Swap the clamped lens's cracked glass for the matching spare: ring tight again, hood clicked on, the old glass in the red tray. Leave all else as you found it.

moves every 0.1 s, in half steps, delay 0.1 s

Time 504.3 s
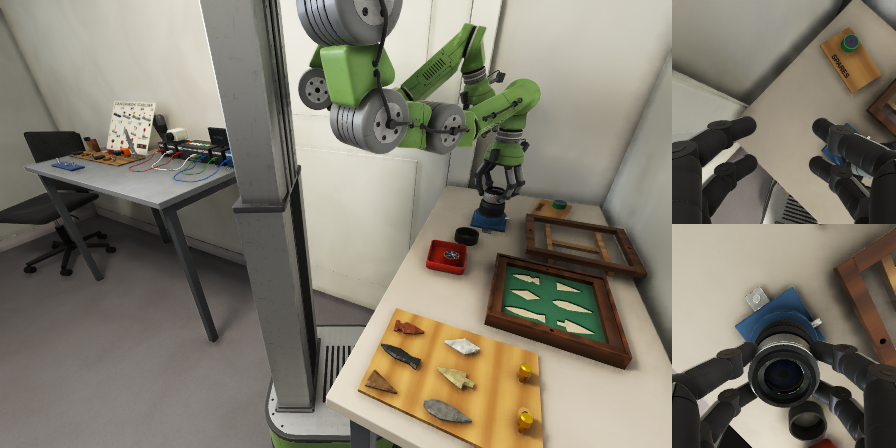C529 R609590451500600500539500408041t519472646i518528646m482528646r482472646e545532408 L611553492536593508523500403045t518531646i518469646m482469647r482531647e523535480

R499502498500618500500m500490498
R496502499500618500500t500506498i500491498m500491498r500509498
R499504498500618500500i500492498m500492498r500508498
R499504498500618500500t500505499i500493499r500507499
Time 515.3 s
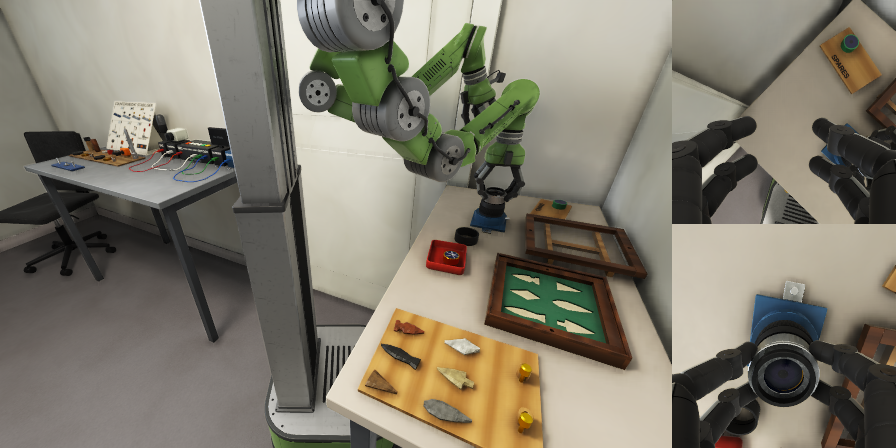C529 R609590451499600500596501471040t519472646i518528646m482528646r482472646e548547410 L611553492536593508523500403045t518531646i518469646m482469647r482531647e524536480

Rt500503499i500495499m500495499r500505499
R498498499500498500500t500499500i500501500m500501500r500499500
R498498499500492500500t500498500i500501500m500501500r500499500
R498498499500480500500t500498500i500502500m500502500r500498500
R496500499501444498500t500498500i500502500m500502500r500498500
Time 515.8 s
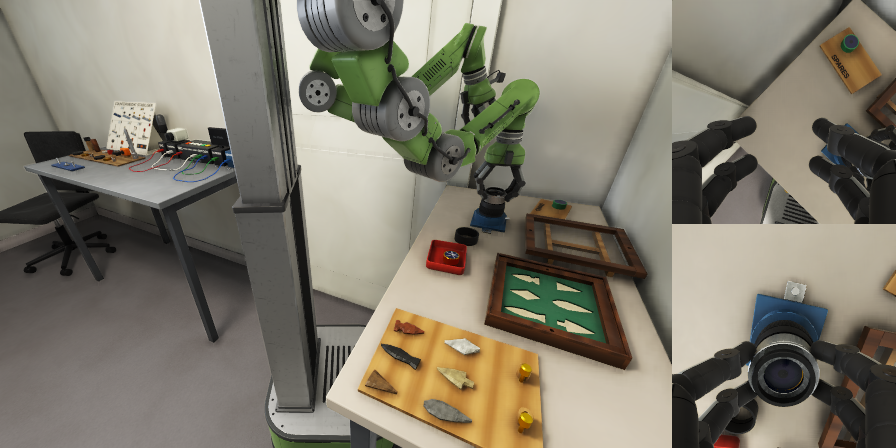C529 R609590451499600500597501475044t519470646i518530646m482530646r482470646e548547410 L611553492536593508523500403045t518531646i518469646m482469647r482531647e524536480

R497500497501408498500t500496500i500504500m500504500r500496500
R497498497500390500500i500503500m500504500
R499498498500386500500
R499498498500384500500i500501500
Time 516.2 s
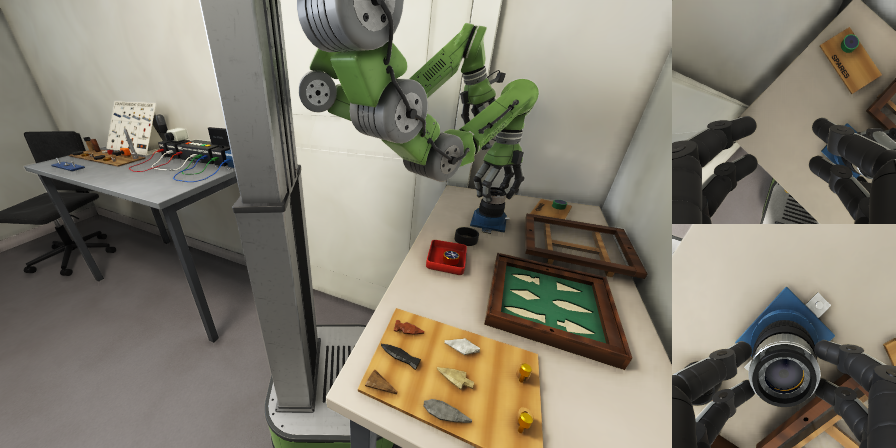C529 R609590451500600500588500547052t519466646i518534646m482534646r482466646e547547410 L611553492536593508523500403045t518531646i518469646m482469647r482531647e524536480

R499500498500384500500i500501500r500499500
R498498499500384500500
R496500499500386500500
R498498499500384500500
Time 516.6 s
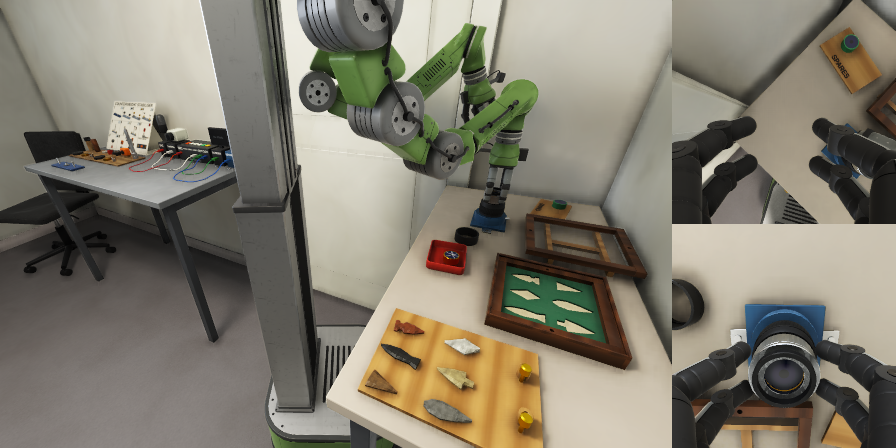C529 R609590451500600499535501594052t519466646i518534646m482534646r482466646e547546410 L611553492536593508523500403045t518531646i518469646m482469647r482531647e524536480

R499498498500384500500t499499500
R499498498500384500500
R499498498500386500500
R496498499500386500500
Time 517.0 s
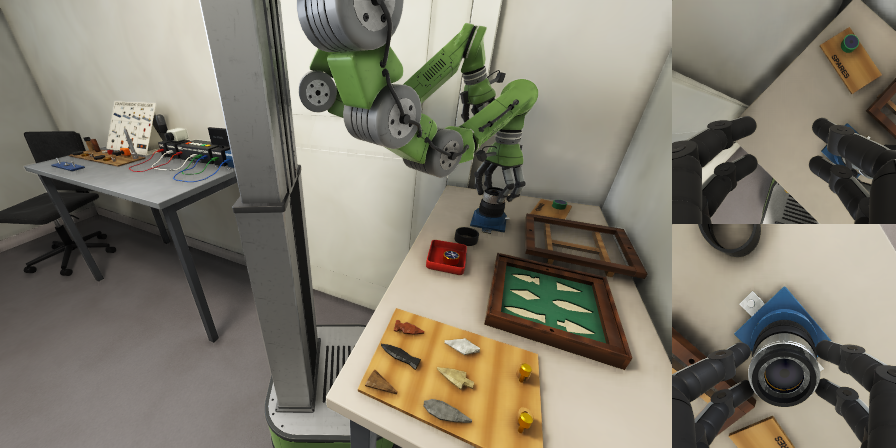C529 R609590451500600499456501590053t518465646i518534646m482534646r482465646e546545410 L611553492536593508523500403045t518531646i518469646m482469647r482531647e524536480

R497498497500386500500
R499498498500384500500
R499500498500384500500
R498498499502384501500
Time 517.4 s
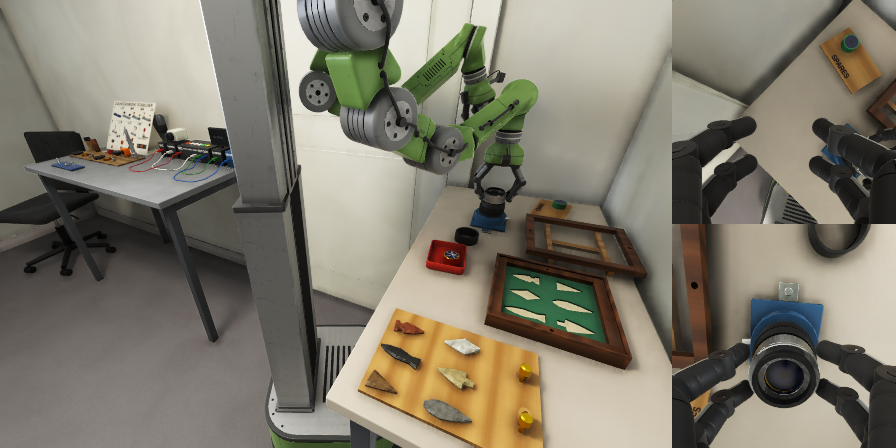C529 R609590451500600499404500529053t518465646i518534646m482534646r482465646e546543409 L611553492536593508523500403045t518531646i518469646m482469647r482531647e524536480

R497498497502386501500
R497498497500384500500
R499498498501384498500
R498498499500384500500
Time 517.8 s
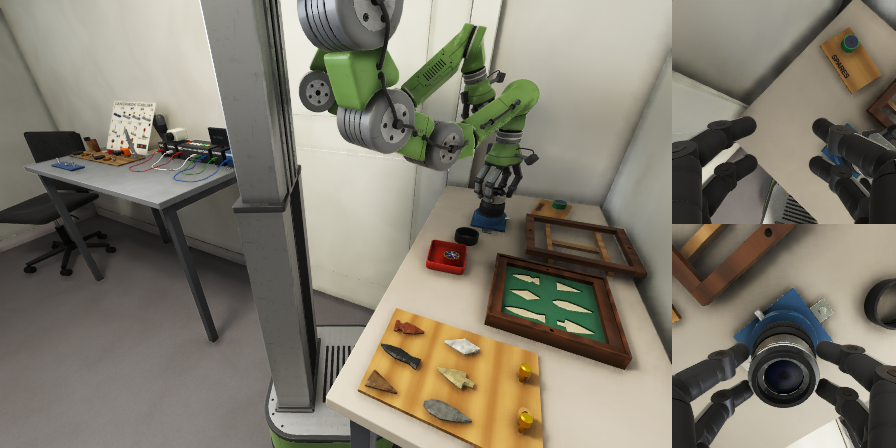C529 R609590451500600500414500450053t518465646i518534646m482534646r482465646e546541409 L611553492536593508523500403045t518531646i518469646m482469647r482531647e524536480

R498498499500386500500
R498498499500386500500
R499498498502384499500
R497498497502384501500
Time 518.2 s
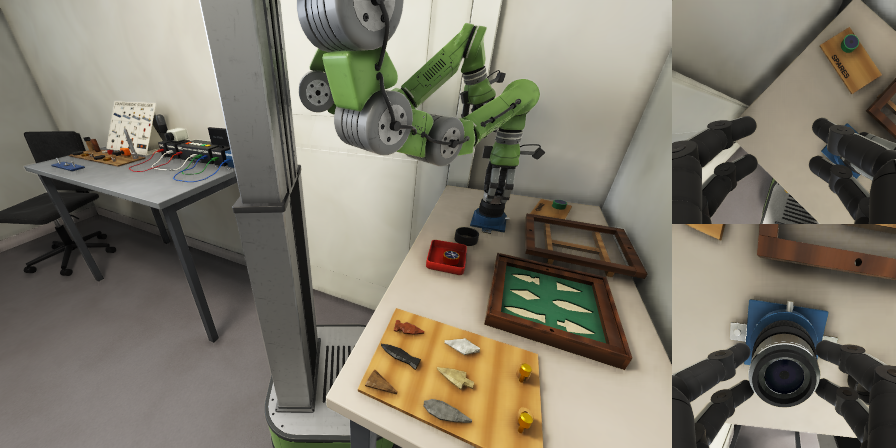C529 R609590451500600500477500403053t518465646i518534646m482534646r482465646e546538409 L611553492536593508523500403045t518531646i518469646m482469647r482531647e524536480

R497498497500384500500
R498500499500386500500
R498500499500384500500
R498498499500384500500
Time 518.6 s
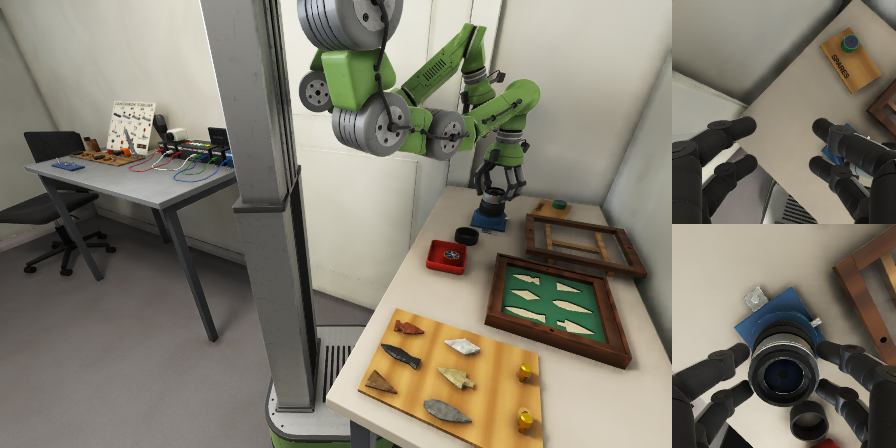C529 R609590451499600500564500423053t518465646i518534646m482534646r482465646e545535409 L611553492536593508523500403045t518531646i518469646m482469647r482531647e524536480

R499498498500392500500
R497498497502430501500
hold
hold
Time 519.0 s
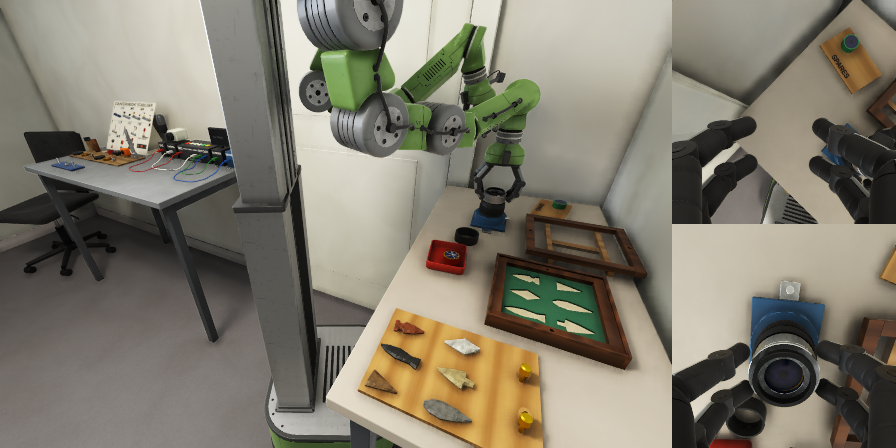C529 R609590451499600500594501465053t518465646i518534646m482534646r482465646e545533408 L611553492536593508523500403045t518531646i518469646m482469647r482531647e524536480

hold
Rt500504500i500496500m500496500r500505500
hold
Rt500504500i500496500m500496500r500505500
R498498499500506500500t500504500i500496500m500496500r500505500
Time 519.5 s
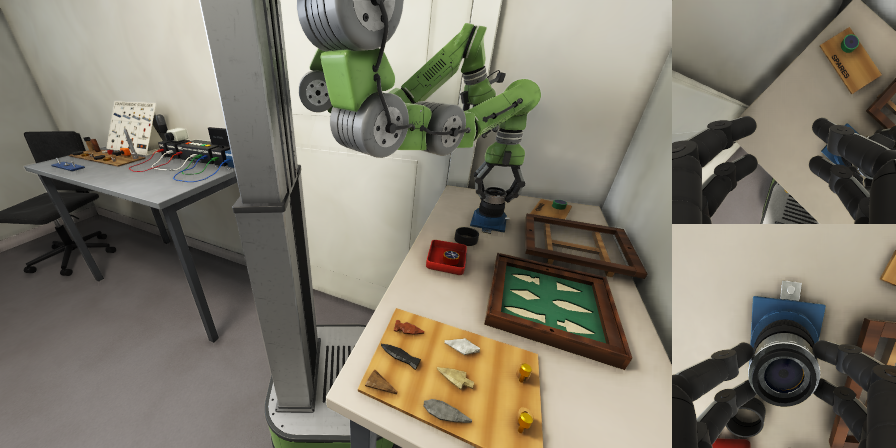C529 R609590451499600500594501465047t518468646i518532646m482531646r482469646e545533408 L611553492536593508523500403045t518531646i518469646m482469647r482531647e524536480

R498498499500546500500t500504500i500501500m500496500
R498498499500588500500t501500500i500499500m500499500r500501500
R499498498501612498500t500512497i500480495m500480495r500520495
R499500498500616500500t500526490i500461484m500462484r500538483
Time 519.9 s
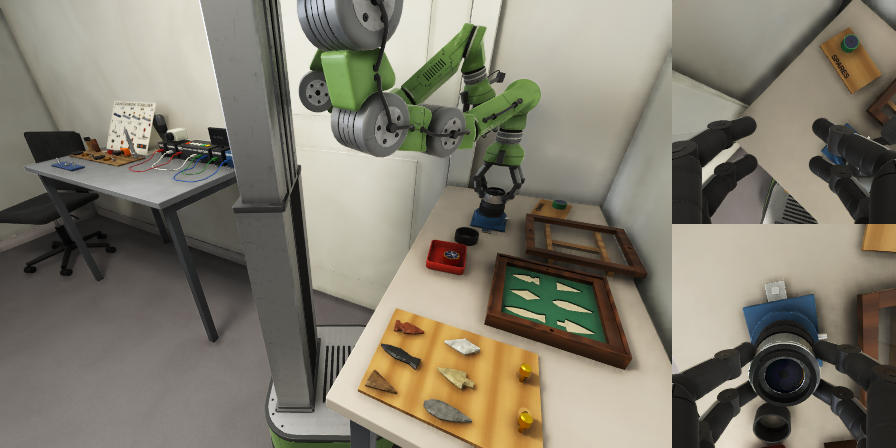C529 R609590451499600500572501431045t518470646i518531646m482530646r482471647e545534408 L611553492536593508523500403045t518531646i518469646m482469647r482531647e524536480

R499500498500618500500t500535484i500451474m500452474r500549473
R498498499498618499500t500533485i500454475m500454475r500547474
R498498499498616499500t499532486i500456477m500456477r500545475
R499498498500616500500t499530487i500457478m500457478r500544477
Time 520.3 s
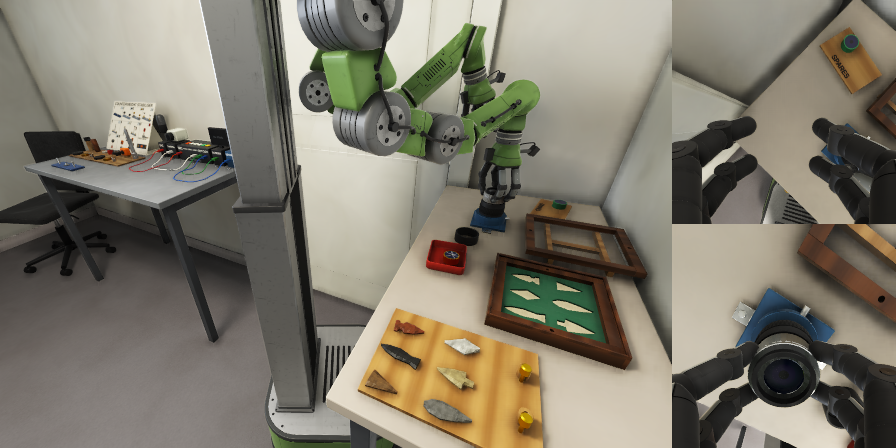C529 R609590451500600500497500400039t519473645i518528646m482527646r482473646e545537408 L611553492536593508523500403045t518531646i518469646m482469647r482531647e524536480

R499498498500618500500t499529488i500458479m500458479r500543478
R499498498500618500500i500458480r500542479
R499498498500618500500m500459480
R499498498498616499500t499528488i500459480
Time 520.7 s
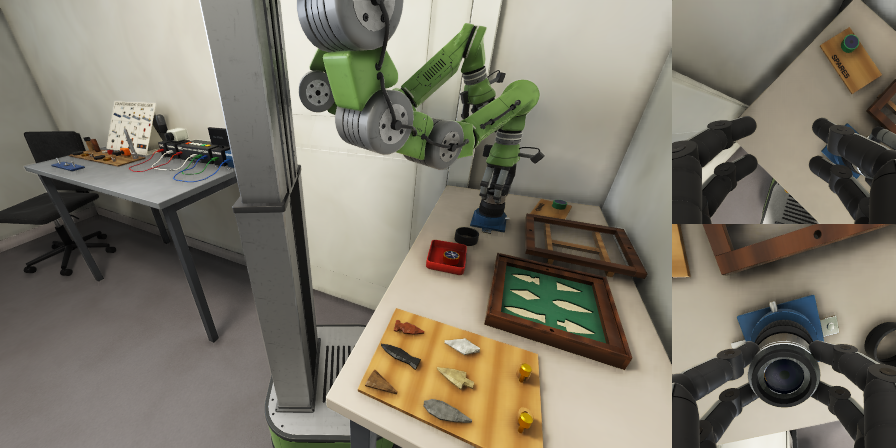C529 R609591451500600501418501443039t519473645i518528646m482527646r482473646e546541409 L611553492536593508523500403045t518531646i518469646m482469647r482531647e524536480

R499498498498616499500
R499498498500618500500
R497498497500618500500
R497498497500616500500
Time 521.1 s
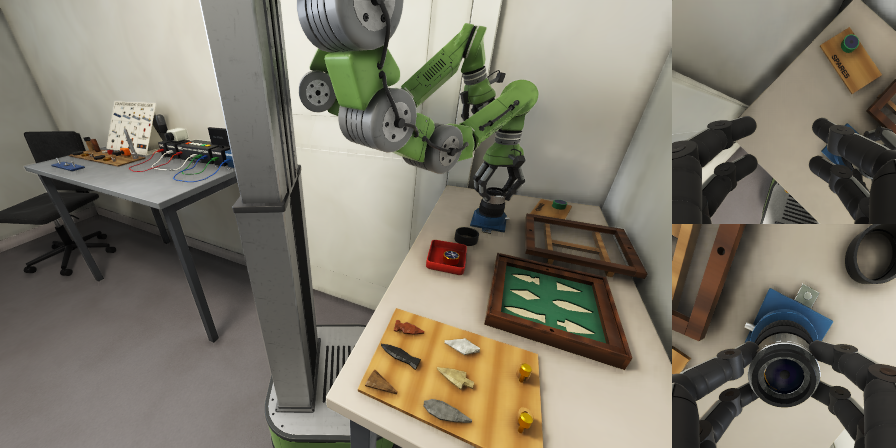C529 R609591451500600500401500512039t519473645i518528646m482527646r482473646e546542409 L611553492536593508523500403045t518531646i518469646m482469647r482531647e524536480

R497498497500616500500
R497498497500618500500
R497498497500618500500
R497498497500616500500
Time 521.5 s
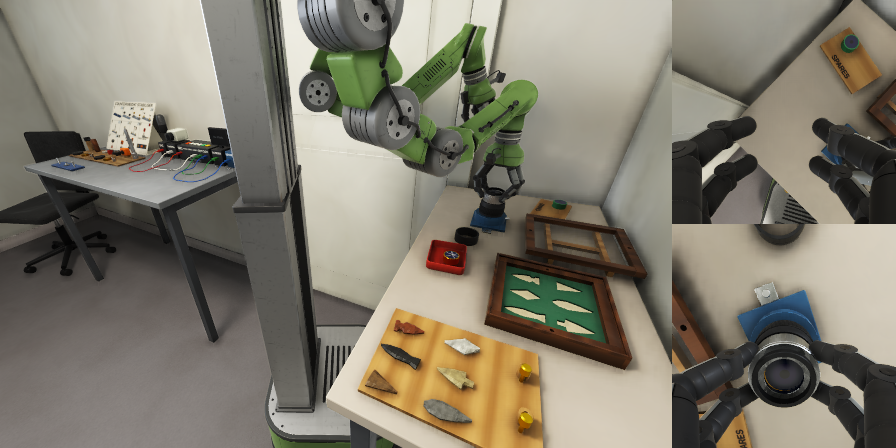C529 R609591451501600500450501587039t519473645i518528646m482527646r482473646e546545409 L611553492536593508523500403045t518531646i518469646m482469647r482531647e524536480

R497498497500616500500
R496498499500618500500
R496498499500618500500
R496498499500610500500
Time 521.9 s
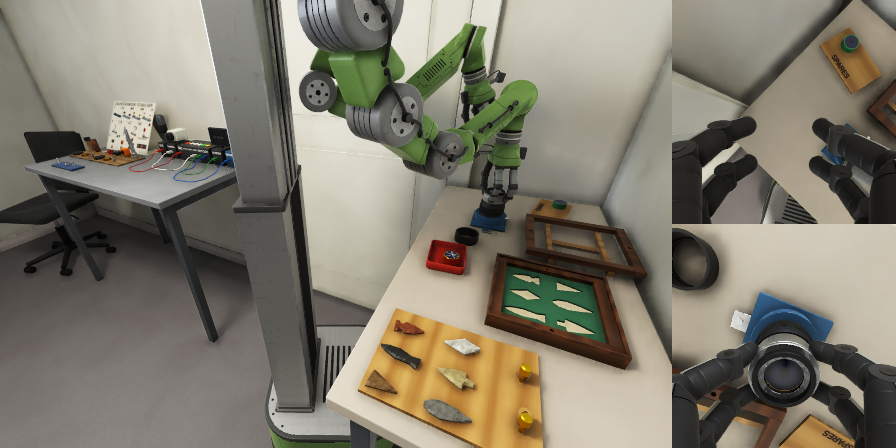C529 R609591451500600499520501598039t519473645i518528646m482527646r482473646e546546410 L611553492536593508523500403045t518531646i518469646m482469647r482531647e524536480

R496498499500572500500t499528489i501459481m501459480r501541480
hold
hold
hold
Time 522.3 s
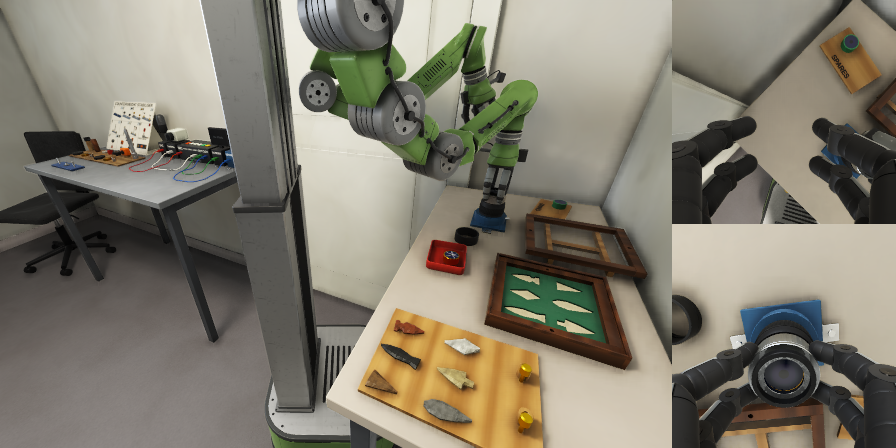C529 R609591451500600499557501582039t519473645i518528646m482527646r482473646e547546410 L611553492536593508523500403045t518531646i518469646m482469647r482531647e524536480

Rt500515496i501478493m501477493r501523493
Rt500499500i500499500m500499500r500501500
R496500499500504500500i500501500m500501500r500499500
Rt500499500i500501500m500501500r500499500
Rt500499500i500501500m500501500r500499500
Rt500498500i500502500m500501500r500498500
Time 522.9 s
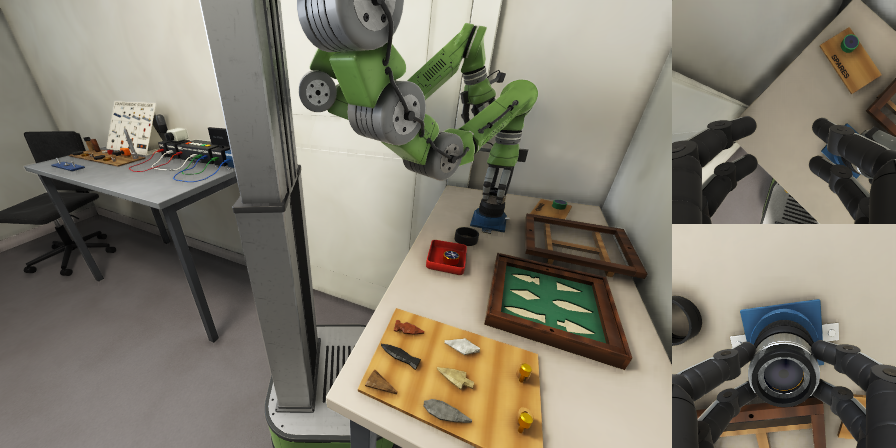C529 R609591451500600499558501581046t519469646i518531646m482531646r482470646e547546410 L611553492536593508523500403045t518531646i518469646m482469647r482531647e524536480

Rt500491500i500509500m500509500r500490500
Ri500511500m500512500r500488500
R499498498t500494501i500507500m500509500r500491500
Rm500503500r500497500
hold
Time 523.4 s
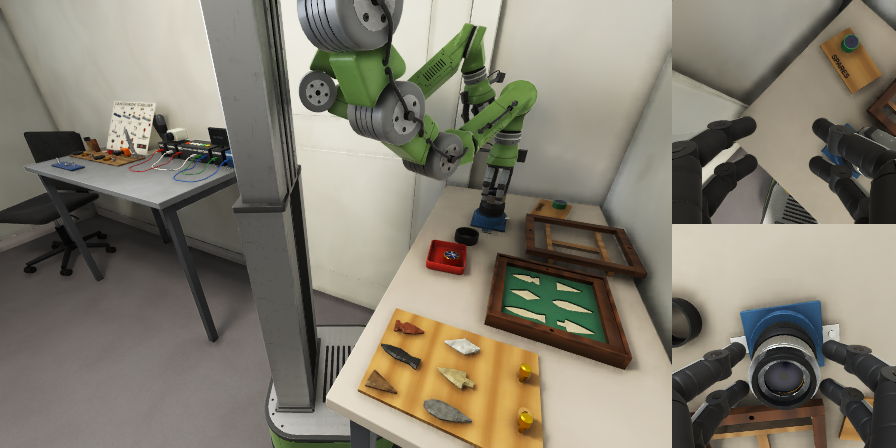C529 R609591451500600499558501581063t519461646i518540646m482540646r482460647e547547410 L611553492536593508523500403045t518531646i518469646m482469647r482531647e524536480

hold
R499484498
R499468498
R495456494
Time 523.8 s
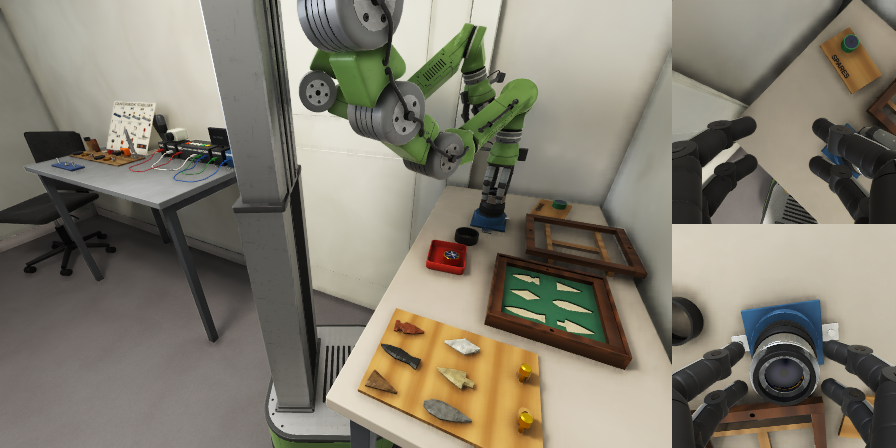C529 R609588451500600499558500581064t519460647i518540646m482540646r482459647e547546410 L611553492536593508523500403045t518531646i518469646m482469647r482531647e524536480

R490458491
R484462485
R475472478
R465482470
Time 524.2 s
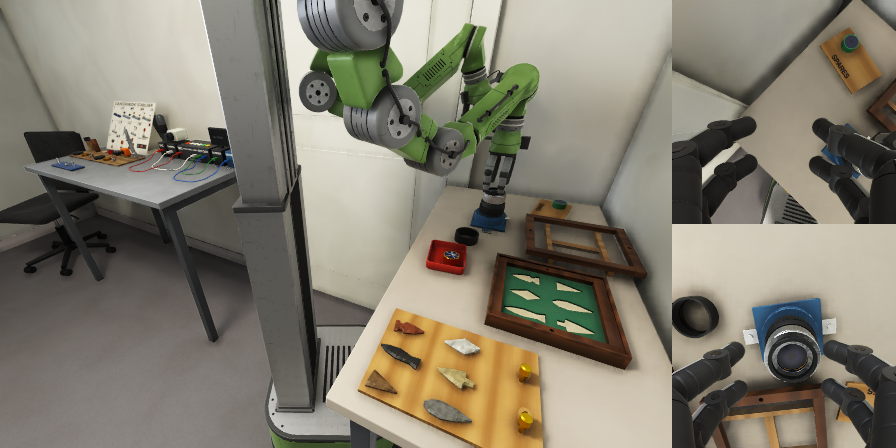C529 R607581449500600499558500581064t519460647i518540646m482540646r482459647e547544409 L611553492536593508523500403045t518531646i518469646m482469647r482531647e524536480

R455492461
R442498449
R431502439
R434504442
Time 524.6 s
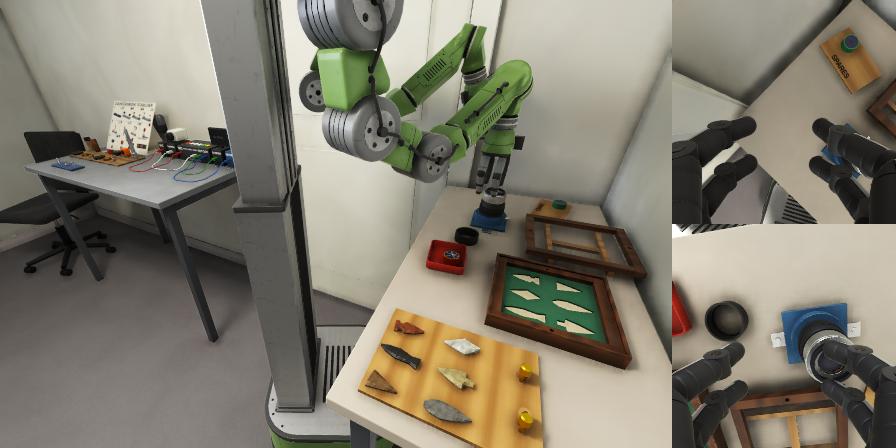C529 R598580440501600500558500581064t519460647i518540646m482540646r482459647e539545403 L611553492536593508523500403045t518531646i518469646m482469647r482531647e524536480

R446508452499500502500
R461516463
R469526472
R477534478
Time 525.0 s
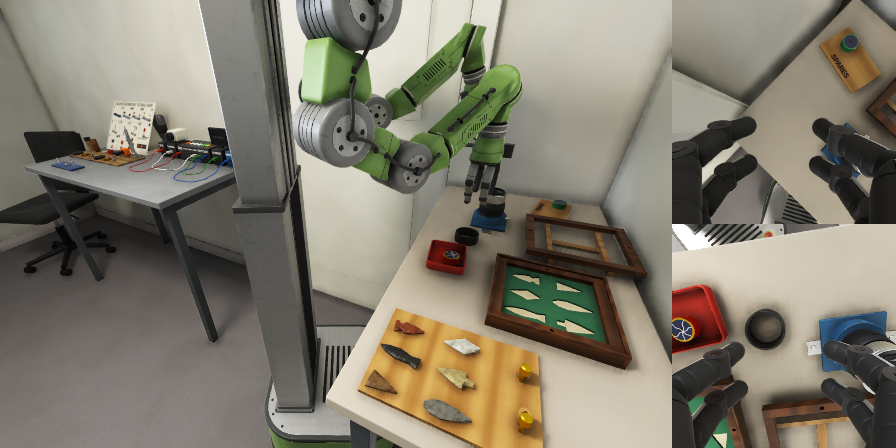C529 R588582431500600500558500581064t519460647i518540646m482540646r482459647e527547395 L611553492536593508523500403045t518531646i518469646m482469647r482531647e524536480

R480542483
R483558486
R486568490
R490562491
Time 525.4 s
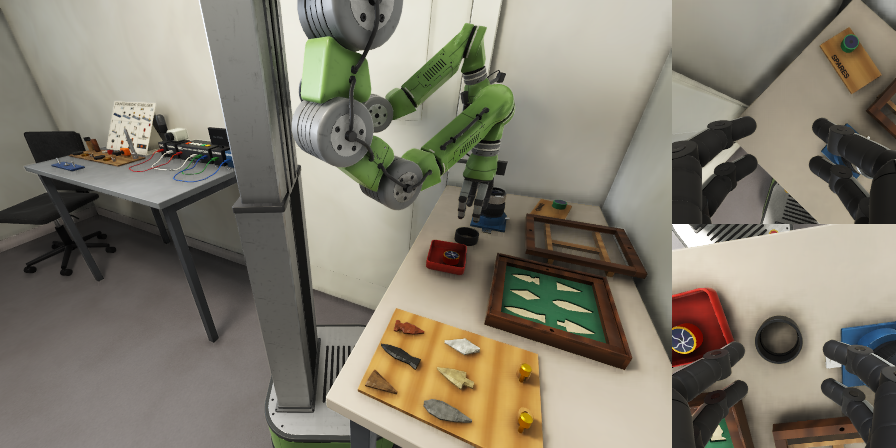C529 R584594428500600499558501581064t519460647i518540646m482540646r482459647e521556391 L611553492536593509523500403045t518531646i518469646m482469647r482531647e524536480

R492544493
R495522496
R496506499
R498500499
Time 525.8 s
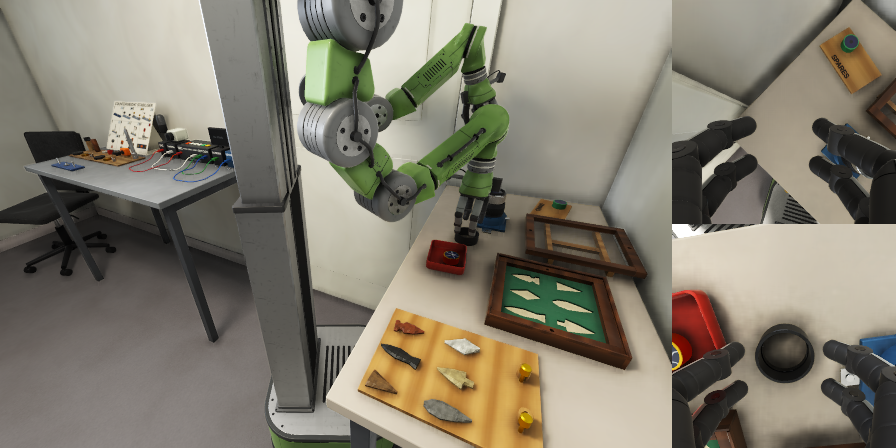C529 R583600427500600499558501581064t519460647i518540646m482540646r482459647e519559390 L611553492536593509523500403045t518531646i518469646m482469647r482531647e524536480

hold
R498500499
R498512499
R498524499
R496528499
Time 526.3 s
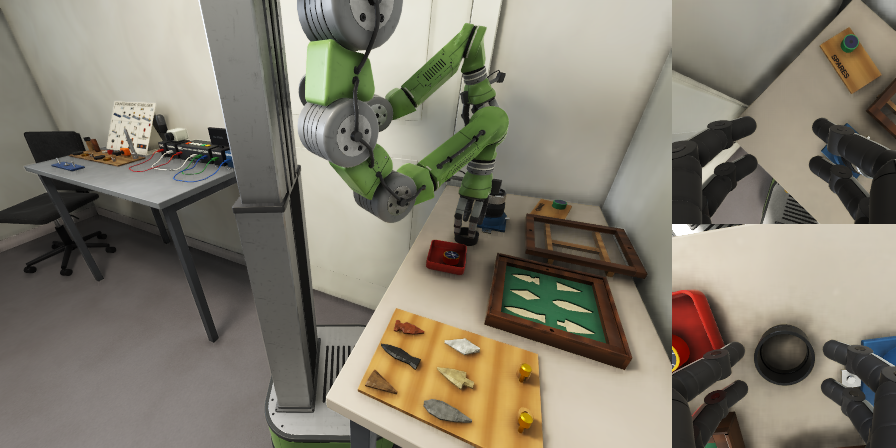C529 R583603427500600499558501581064t519460647i518540646m482540646r482459647e519560390 L611553492536593509523500403045t518531646i518469646m482469647r482531647e524536480

R498526501
R498522501
R498518499
R496510499
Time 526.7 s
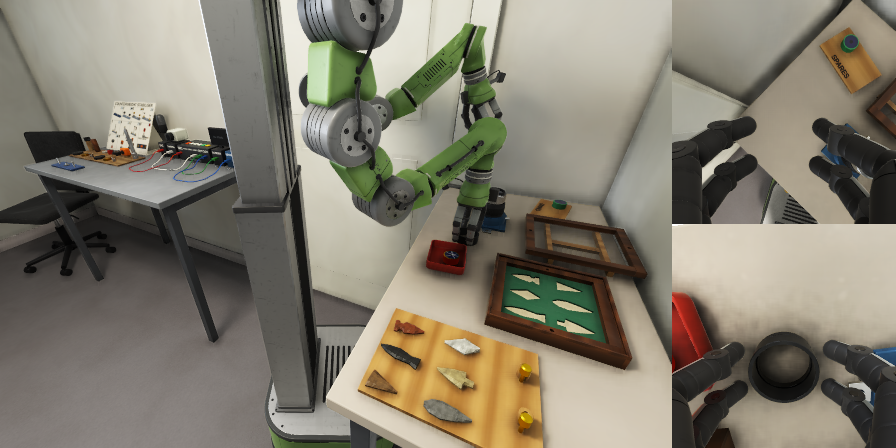C529 R583607427500600499558501581064t519460647i518540646m482540646r482459647e518561389 L611553492536593509523500403045t518531646i518469646m482469647r482531647e524536480

hold
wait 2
Rt500506500i500494500m500494500r500506500
R501500498t500511500i500489500m500489500r500511500
Rt500512500i500488500m500488500r500512500
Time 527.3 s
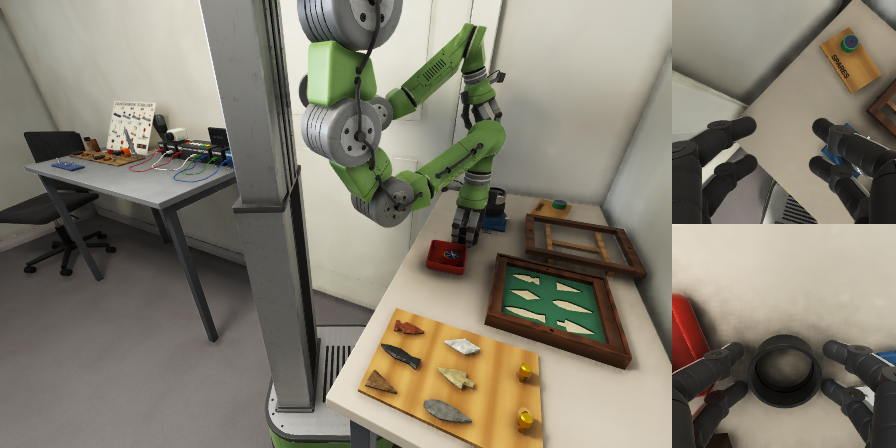C529 R583608427500600499558501581061t519462647i518539646m482539646r482461647e518562389 L611553492536593509523500403045t518531646i518469646m482469647r482531647e524536480

Rt500504499i500495499m500495499r500506499
R498498499t500515495i500479494m500478494r500521494
Rt500528489i500461484m500460484r500539484
Rt500535484i500453476m500451475r500548475
